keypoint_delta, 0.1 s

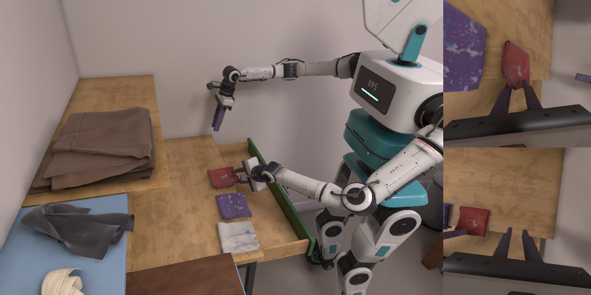R -11 661 1175, -25 97 -6, -25 0 97, 29. L 84 791 969, -44 62 65, -35 -79 51, 32. Base. Camera 1575, 1 55 83, 100 -3 0

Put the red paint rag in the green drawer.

L499501500501505497497495503 B500500500
